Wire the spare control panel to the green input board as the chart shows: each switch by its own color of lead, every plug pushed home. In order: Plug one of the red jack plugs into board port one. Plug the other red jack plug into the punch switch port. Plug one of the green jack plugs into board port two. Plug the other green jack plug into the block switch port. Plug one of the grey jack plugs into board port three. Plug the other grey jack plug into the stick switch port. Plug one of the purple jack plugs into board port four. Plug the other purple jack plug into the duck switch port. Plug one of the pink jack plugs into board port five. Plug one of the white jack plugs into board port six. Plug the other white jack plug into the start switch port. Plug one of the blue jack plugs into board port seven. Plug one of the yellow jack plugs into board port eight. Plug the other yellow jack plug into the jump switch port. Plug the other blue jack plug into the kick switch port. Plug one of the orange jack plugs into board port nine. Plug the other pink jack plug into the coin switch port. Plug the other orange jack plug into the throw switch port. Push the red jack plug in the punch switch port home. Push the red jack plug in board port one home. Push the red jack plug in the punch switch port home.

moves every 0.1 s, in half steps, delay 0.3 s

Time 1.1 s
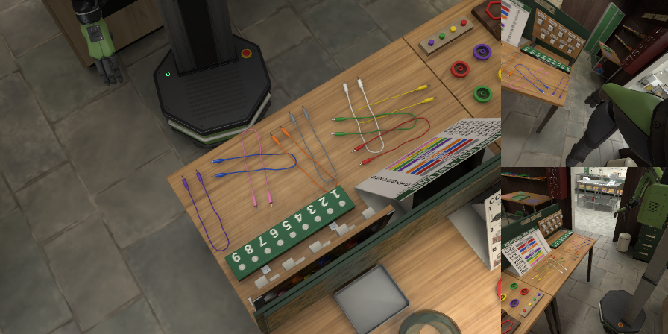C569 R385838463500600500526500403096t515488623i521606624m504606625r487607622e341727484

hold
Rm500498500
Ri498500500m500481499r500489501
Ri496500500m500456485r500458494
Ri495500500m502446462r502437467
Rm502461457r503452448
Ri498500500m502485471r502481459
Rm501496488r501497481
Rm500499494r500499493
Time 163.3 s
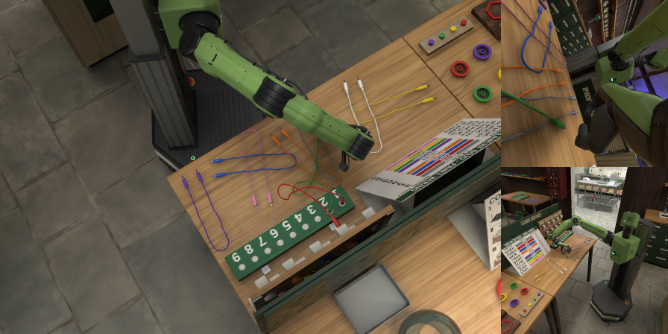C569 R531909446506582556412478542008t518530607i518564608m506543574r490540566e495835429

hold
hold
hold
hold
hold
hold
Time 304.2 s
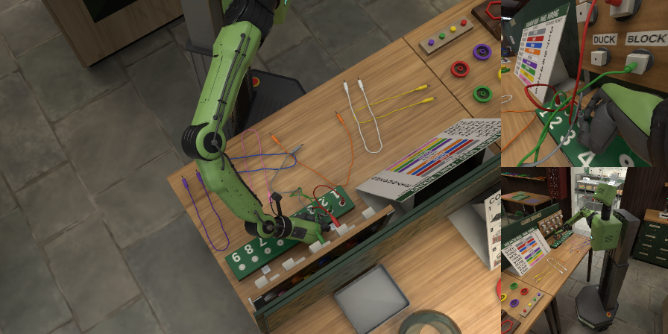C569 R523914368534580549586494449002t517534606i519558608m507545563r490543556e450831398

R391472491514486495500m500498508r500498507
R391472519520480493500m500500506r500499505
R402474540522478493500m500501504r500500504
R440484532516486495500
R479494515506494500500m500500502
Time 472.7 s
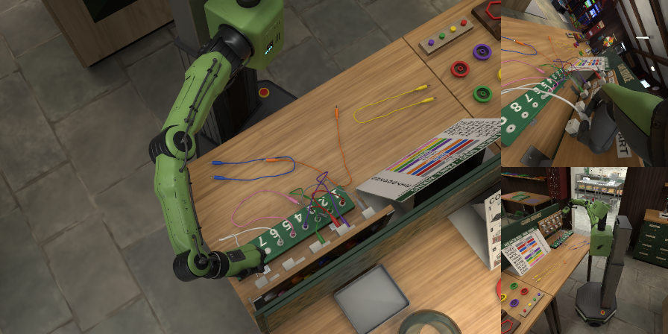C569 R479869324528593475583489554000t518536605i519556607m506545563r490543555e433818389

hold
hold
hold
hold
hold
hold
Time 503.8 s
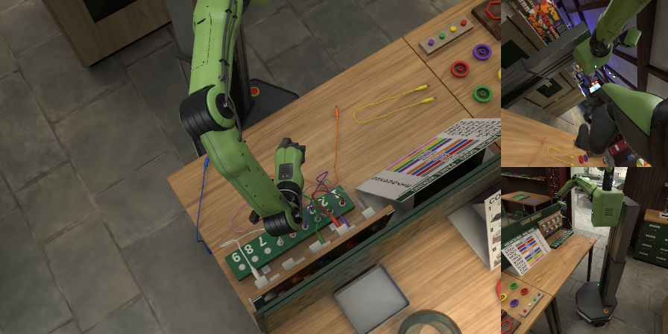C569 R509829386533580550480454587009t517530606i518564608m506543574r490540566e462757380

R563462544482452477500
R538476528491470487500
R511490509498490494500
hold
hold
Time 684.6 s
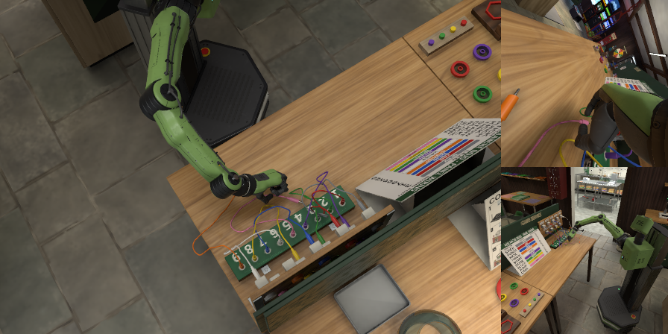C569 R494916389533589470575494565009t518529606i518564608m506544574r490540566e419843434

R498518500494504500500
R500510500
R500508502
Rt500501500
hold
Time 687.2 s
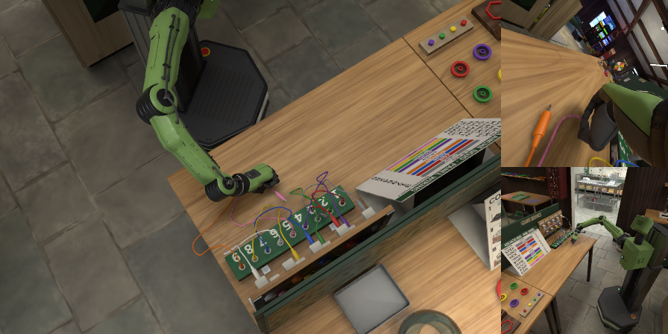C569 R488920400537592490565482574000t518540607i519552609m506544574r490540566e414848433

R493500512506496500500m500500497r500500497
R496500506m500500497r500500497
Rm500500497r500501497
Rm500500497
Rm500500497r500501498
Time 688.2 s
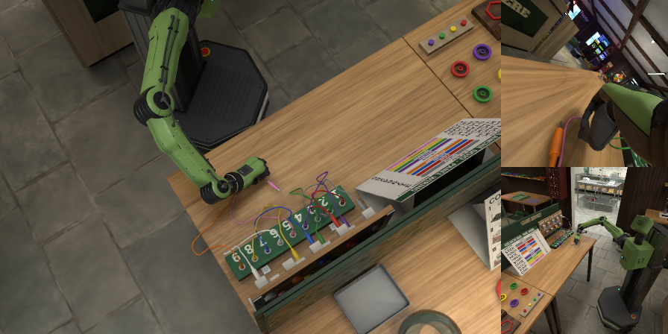C569 R483920407538592505558472576000t518541607i519552609m506544563r490542557e412850433

Rt501507493i502493493m500500502r500499504
R500500502t500495498i499507498m500500506r500499505
Rt499489501i498512499m500500508r500497507
R500492500500498500500t499488503i497512501r500498507
R504476498498494496500t500493501i499506501r500499505
R514462495489488491500m500500502
R526460492479482487500t500501499
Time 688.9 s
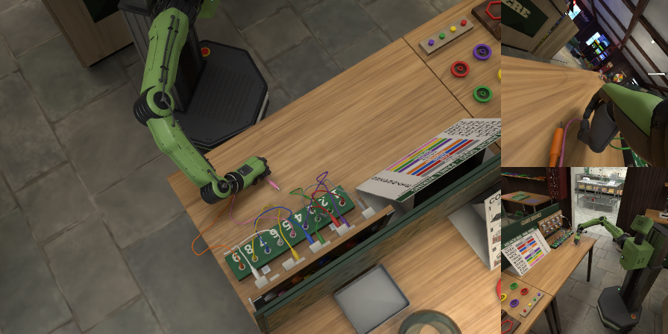C569 R483920407538592505558472576000t518536606i519558607m506545569r490541561e412850433

R533468486467480484500
R533484478459478481500m500499501
R530498474457480481500
R526506472457482483500m500499501
R519506477467486488500
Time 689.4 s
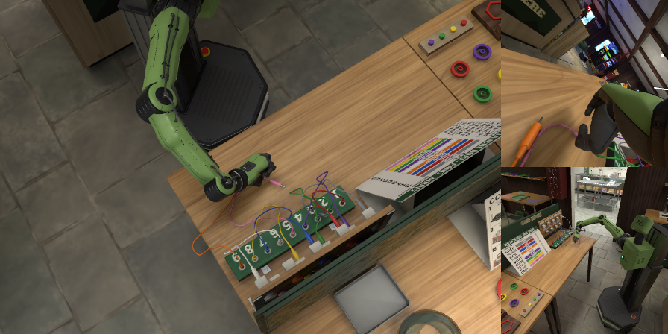C569 R488912405545589497546480586010t518530607i518565608m507545573r490540566e415845434

R509504489484492493500
hold
R500500500500500500500
hold
hold
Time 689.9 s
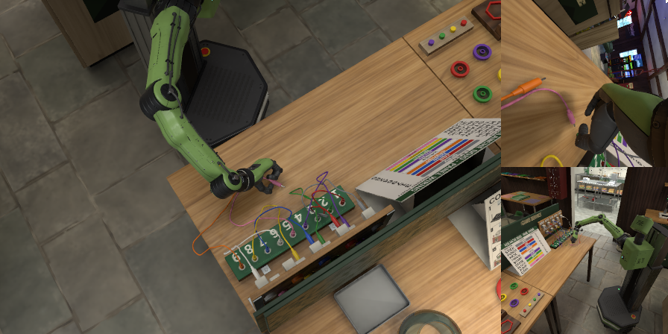C569 R494912398558578478531503595009t518530606i518565608m507543574r490540566e418843434

R504510504499506484500
R508520507500510470500
R509526509500512468500
R509526509498510474500
R507530508495508484500
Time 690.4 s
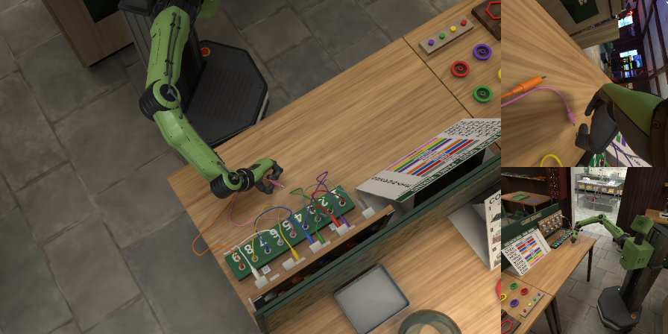C569 R495913398561576477533503594009t518530606i518565608m507543574r490540566e416844434

R504530504494506494500
R500526502494506500500
R500520502
R500512500498504500500
hold
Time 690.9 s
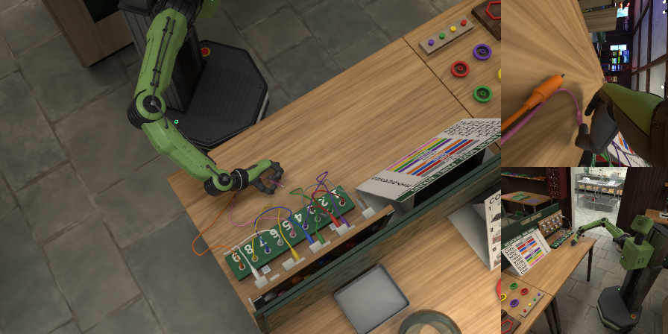C569 R497920400572562469541498591009t518530606i518565608m507543574r490540566e406856433

Ri500499500
hold
Rt501499501
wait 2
Rt501504501i501495501
hold
Rt501504500
R498506498i501494500
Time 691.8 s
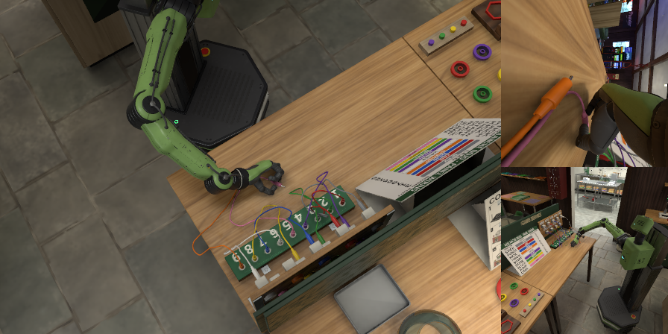C569 R497922400571562466543500590009t517530606i518564607m507543574r490540566e405856433

hold
Rt500502500i500494500
Rt500502500i501494499
R498506496500500500500t501501499i501496498
R496506494t501508495i502489494m500500498r500500498
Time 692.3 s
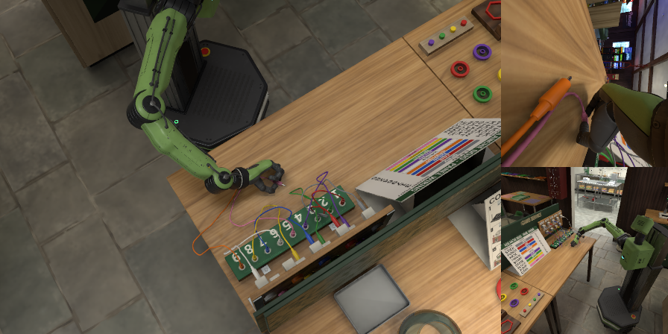C569 R497922400571562466543500590002t517534606i518560608m507543574r490540566e406856433

R496504496t503515490i504483489m500500497r500500497
Rt502518489i504481488m500500497r500500497
R500502500i504480487m500500497r500500497
R500496500502498500500t502519488m500500497r500500497
R500486500504494500500m500500497r500500497
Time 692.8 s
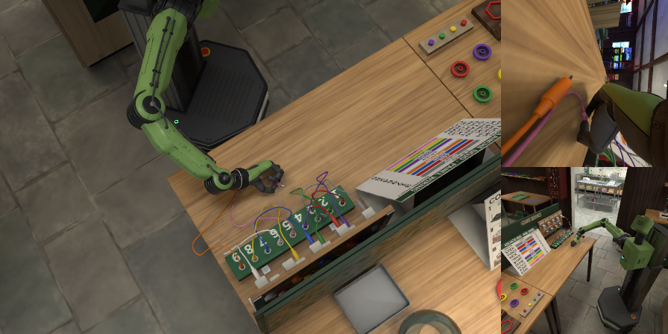C569 R497922400571562466543500590000t518536606i518558608m507543572r490540564e405856434

R502468498506492500500t502517489i503482488m500500497r500500497
R502448500508490499500t501513492i502486491m500500497r500501497
R500450502508490499500t501509495i501490494m500500497r500501497
R500474502t501508495m500500497
R500494500m500501498r500501498
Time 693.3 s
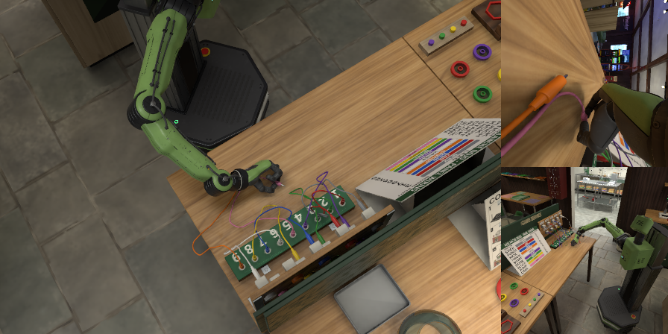C569 R497919400572563470540498592000t518536606i519558608m507544567r490540560e406855433

Rm500501498
Ri502491495m500501499r500502499
R500478498502498502500t501508496i502492496
R500440494505492508500t500506497i501493496
R500406494505488512500i501494496
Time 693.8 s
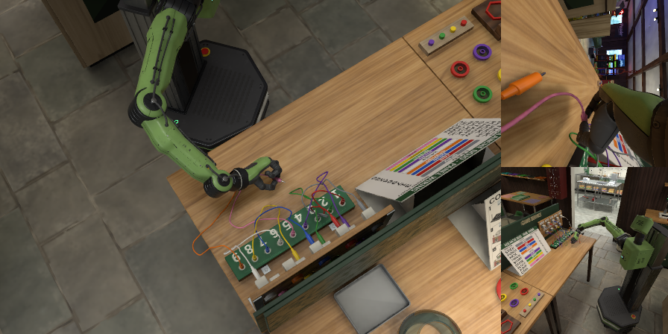C569 R497912400573563475536494593001t518535606i518557608m507544563r490542556e407853433

R498388498507486516500t500505498i501495497
R492384503507488518500t500506497i501494497
R488386505505490518500i501493496
R490414507503494514500t501507496
R494458504t501508496i502492495
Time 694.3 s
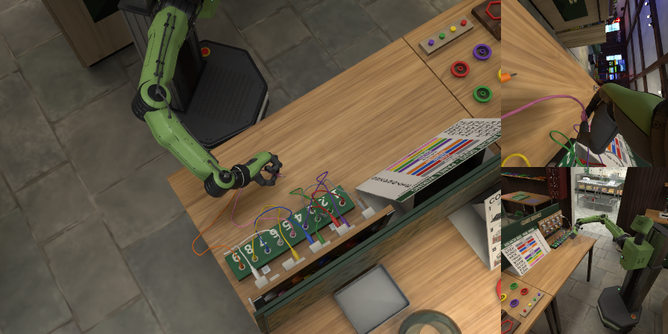C569 R496892399569571485529493596001t518535606i519557608m507545563r490543555e415839435

Rt501509495i502491495
R500502500500500500500t500506497i501494497
Rt500504498i500496498
R500500502
hold
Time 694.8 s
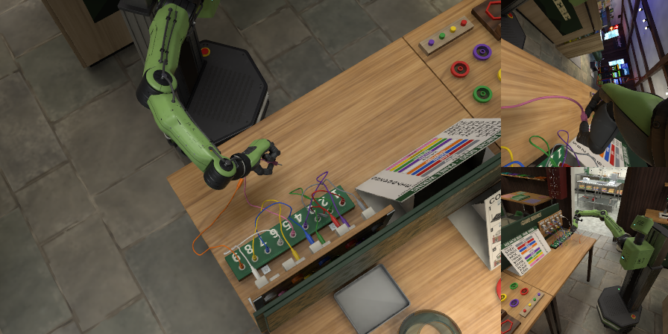C569 R494878400563577489526493596001t518535606i519557608m507545563r490543555e418833437

R498500498m500500501r500500501 B503500498
B512500490
B526499477
B539499463
R504504496 B550498454
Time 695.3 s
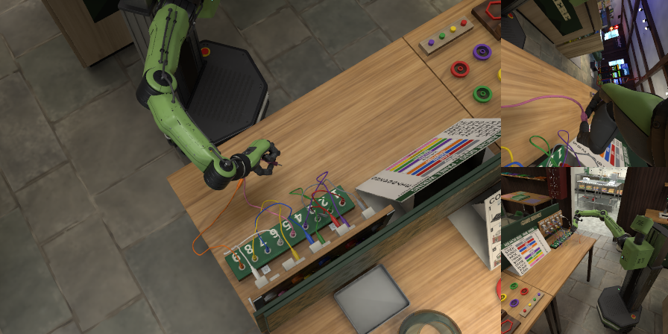C569 R494878400563577489526493596001t518535606i518557608m507545563r490543556e418833437

R500502498 B558497447
B562497443
B561497445
R500500500 B558497448
B550498454
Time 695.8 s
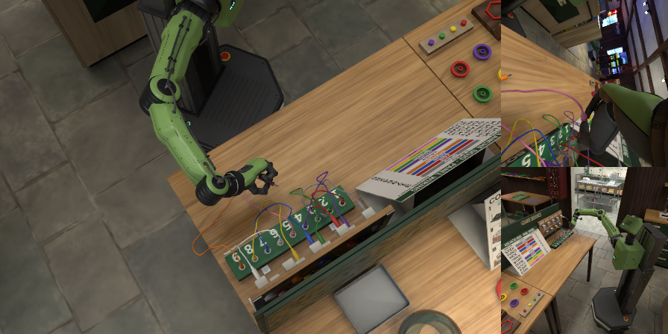C569 R491878383561577480539493592001t518535606i518557608m507545563r490543556e420833430

B539498465
B526499477
R498498504 B512499491
R500498504
R500496504
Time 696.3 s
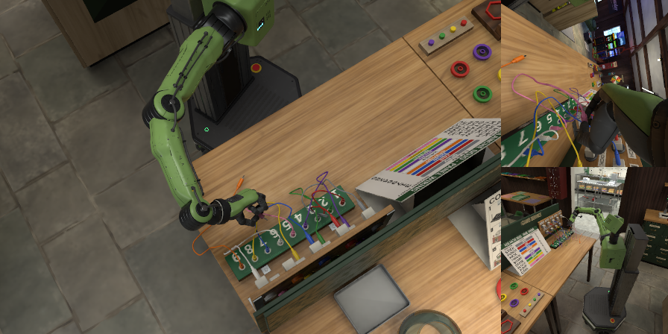C569 R483878361557577470555493584001t518535606i518557608m507545563r490543556e422833420

hold
R502500500
hold
hold
B500500500
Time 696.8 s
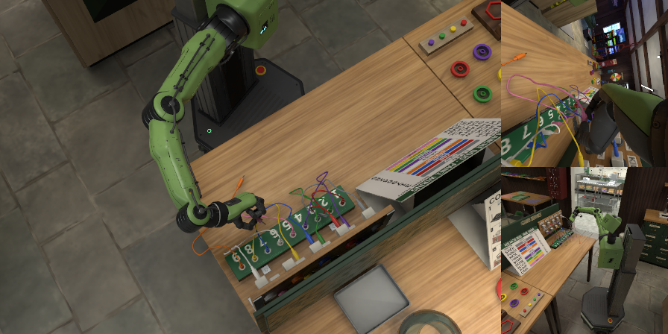C569 R483878359556577469556493583001t518535606i518557608m507545563r490543556e423833419

hold
hold
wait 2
R525502456480516505500
R547506415460532509500
R546522399453538513500
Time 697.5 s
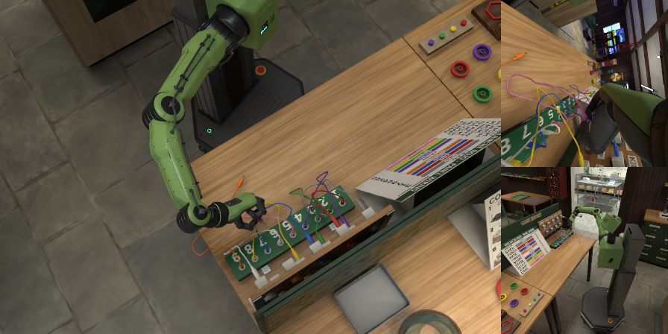C569 R483878359556577469556493583001t518535606i518557608m507545563r490543556e423833419

R528540400455536513500t500505498i501495497
R503554416461528513500t500506497i501494496
R484554435471520512500t501507497i502493496m500500499
R484534465484510507500t501508496i502492495r500500499
R493512488t501509496i502491495
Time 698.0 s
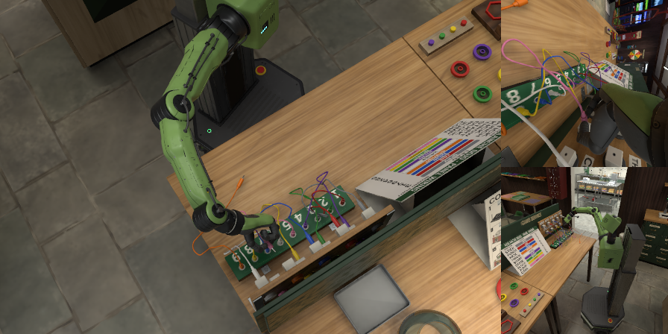C569 R490882339538566436573521565001t518535606i518557608m507545563r490543556e430829418

Rt501507497i501492496
Rt500504498i500495497
Rt500503499i499496498
Ri500496498m500500501r500500501
hold
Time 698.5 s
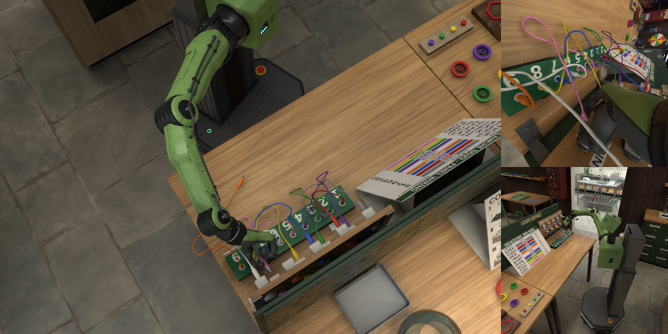C569 R487889330529559424577533555001t518535606i520557608m507545563r490543556e432832416

hold
hold
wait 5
R506500494501504508500
R511502487501506514500
R511500489501504512500
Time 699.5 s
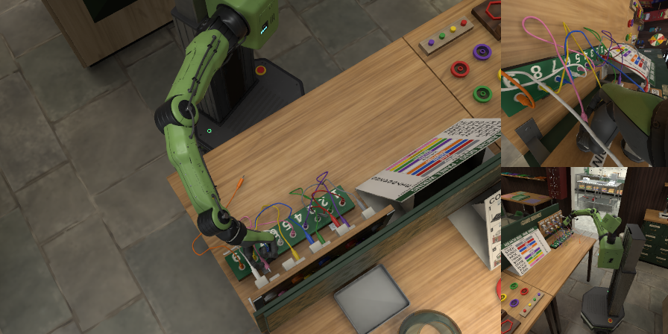C569 R487889330528559424577533555001t518535606i518557608m507545563r490543556e432832416

R507500492499502508500
R505500492496500506500
R505500492496500506500
R505500492496500506500
R506500494496500506500
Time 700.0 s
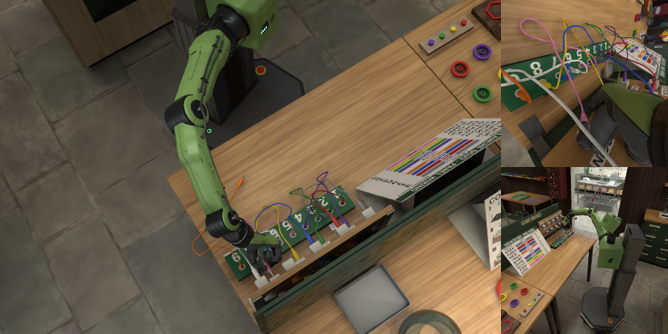C569 R489889328521561424576540552001t518535606i518557608m507545563r490543556e438831416

R504500496
Rt500505498
Rt500506497i501495497
Rt500507497i501494497m500500499
Rt501510495i502491495
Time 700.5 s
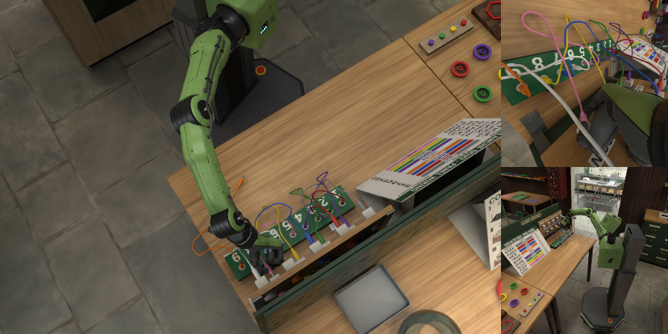C569 R490889326518560422574544551001t518535606i518557608m507545563r490543556e442830415

R506496496498500502500t502516491i503486491m500500501
R509496491496500504500t502520488i504482488m500500501
R507498492496500504500
R503502492496500504500t502521487i504481487m500500499
R505502492496500504500r500500499
R507502492i504481488
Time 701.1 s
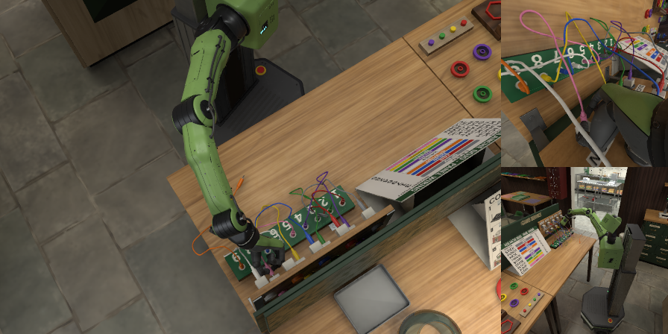C569 R490889325517559421573546551001t518535606i519557608m507545564r490543556e444830415

R507500492498500502500
R506498494498500502500
R504500494498500504500
R505500492
hold
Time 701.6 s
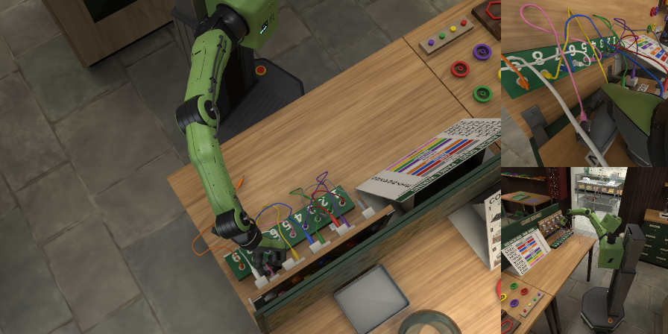C569 R491889324516558420571549550001t518535606i519557608m507545563r490543555e446830415

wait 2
R504504494t500511494i502490494
R502504496t499500500i500499500
Rt500498500i500501500
Rt500497500i499503500
R500504500t500496501i499505500
Rt500495501i499506500m500499503r500499502
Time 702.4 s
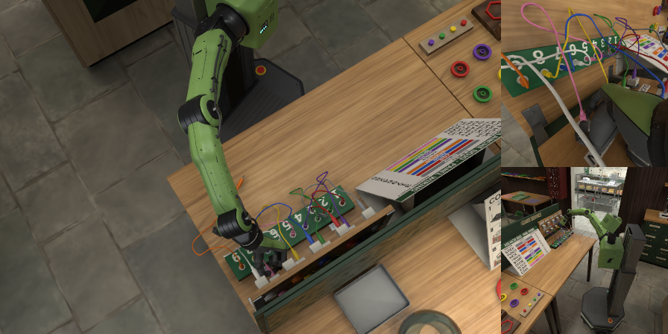C569 R492889323515558420571551550001t519534606i519557608m507545563r490543555e447830414

Rt499496501m500499506r500498506
R498500500t499500500m500500506r500498508
R500496502502500500500m500500506r500498506
R509478511504498498500m500500505r500499504
R518460525508494495500m500500504
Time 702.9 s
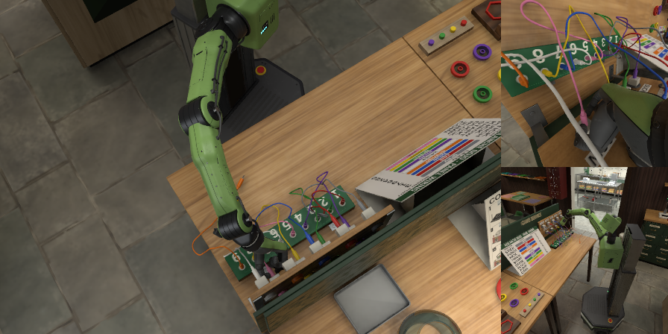C569 R492890323515558420570551550010t519528607i518564608m507544566r490542558e447831414

R513446547517488491500r500500502e483476511
R500440568527480486500
R477448586537474484500
R458450599543470481500
R445456608549468483500
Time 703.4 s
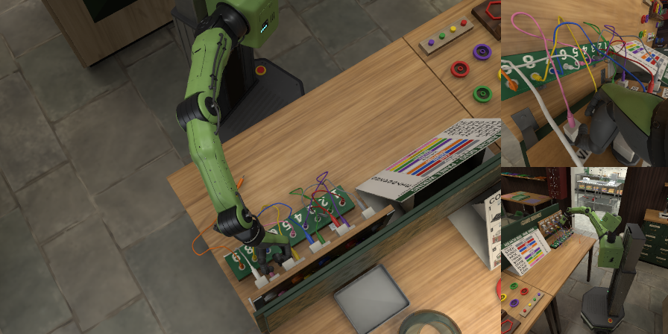C569 R494882328521562425570544556009t518530607i518564608m507544573r490540565e446826416

R439458608549466485500
R437458604545466489500
R440460594542468491500
R460474561526480494500
R484492525
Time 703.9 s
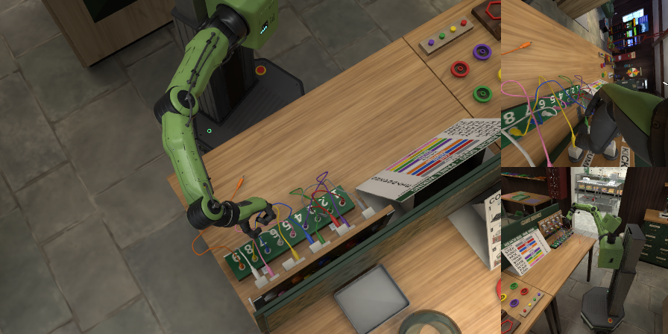C569 R485870355548579461555507583009t518530607i518564608m507544574r490540566e431826419

R496500506504498500500
hold
R500500502
B499500504
B497500511
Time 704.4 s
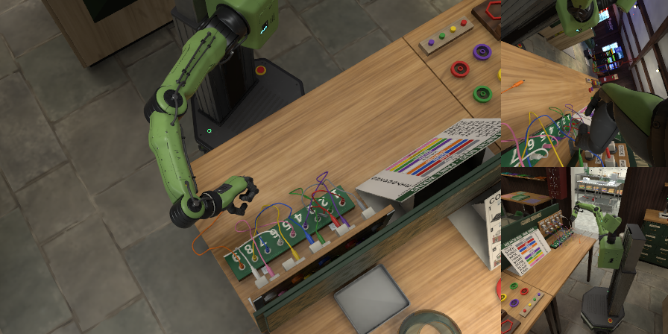C569 R477865369556582485542488590009t518530607i518564608m507544574r490540566e425827420

B494500520
B492500528
R502498502 B490500536
B487500543
B485499551
